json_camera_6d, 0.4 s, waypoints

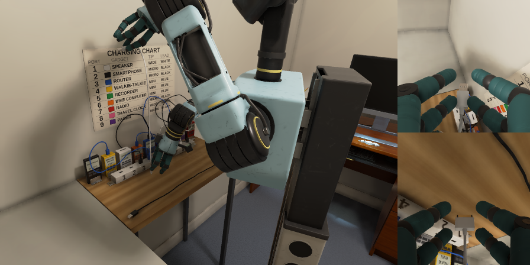R -155 125 921, -45 83 33, 12 42 -90, 27, tips 19 -22 131, 19 22 131, -19 22 131, -19 -22 131. L -215 -265 703, -76 65 0, -48 -56 68, 16, tips 19 16 131, 19 -16 131, -19 -16 131, -19 12 130. Base. Camera 579, 5 -91 -42
{"right": {"position": [-0.155, 0.125, 0.921], "rotation": [0.887, 0.363, 0.286, 0.118, 0.422, -0.899], "gripper": 0.027, "thumb": [0.019, -0.022, 0.131], "index": [0.019, 0.022, 0.131], "middle": [-0.019, 0.022, 0.131], "ring": [-0.019, -0.022, 0.131]}, "left": {"position": [-0.215, -0.265, 0.703], "rotation": [-0.438, -0.514, -0.738, -0.477, -0.563, 0.675], "gripper": 0.016, "thumb": [0.019, 0.016, 0.131], "index": [0.019, -0.016, 0.131], "middle": [-0.019, -0.016, 0.131], "ring": [-0.019, 0.012, 0.130]}, "base": [0.000, 0.000, 0.000]}

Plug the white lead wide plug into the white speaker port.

{"right": {"position": [-0.158, 0.127, 0.919], "rotation": [0.890, 0.376, 0.259, 0.085, 0.421, -0.903], "gripper": 0.027, "thumb": [0.019, -0.022, 0.131], "index": [0.019, 0.022, 0.131], "middle": [-0.019, 0.022, 0.131], "ring": [-0.019, -0.022, 0.131]}, "left": {"position": [-0.216, -0.264, 0.703], "rotation": [-0.438, -0.513, -0.738, -0.477, -0.563, 0.675], "gripper": 0.016, "thumb": [0.019, 0.016, 0.131], "index": [0.019, -0.017, 0.131], "middle": [-0.023, -0.005, 0.127], "ring": [-0.018, 0.002, 0.126]}, "base": [0.000, 0.000, 0.000]}
